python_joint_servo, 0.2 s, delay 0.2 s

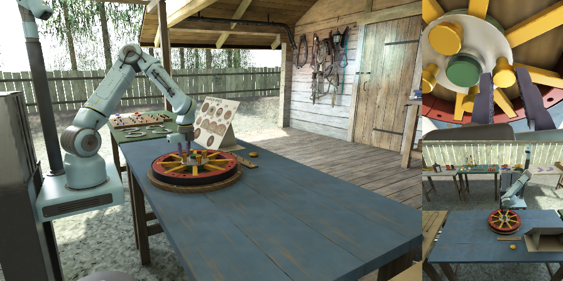R joints -29 37 -63 123 31 56 6, 447 -123 95, 0 0 -100, -99 -11 0, 25. Torso joints 510. Base. Camera 99 -1087 413, 42 87 -25, 90 -44 -3
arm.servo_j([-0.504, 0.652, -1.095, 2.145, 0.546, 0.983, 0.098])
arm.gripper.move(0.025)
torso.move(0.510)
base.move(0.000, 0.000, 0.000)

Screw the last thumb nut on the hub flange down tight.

arm.servo_j([-0.504, 0.655, -1.096, 2.146, 0.550, 0.982, 0.103])
arm.gripper.move(0.035)
